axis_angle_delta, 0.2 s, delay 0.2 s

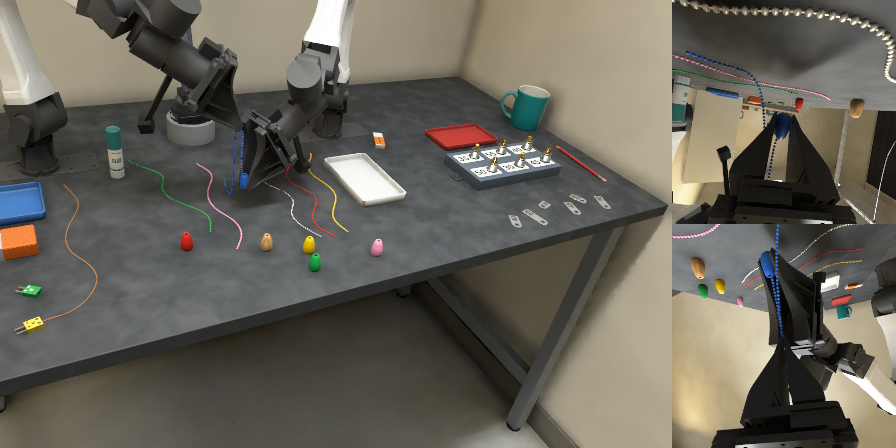R 289 -7 163, 25 82 -52, -96 29 0, 3. L 296 15 52, 22 -83 -51, 97 25 1, 19. Camera 1101 -306 582, -69 44 -57, 46 88 12

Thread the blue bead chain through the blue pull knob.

right position: 0.0 0.0 1.1; rotation: 0.87 -0.17 0.46 1.5; gripper: 0.3
left position: 0.1 -0.4 0.0; rotation: 0.31 -0.20 0.93 0.1; gripper: 1.8
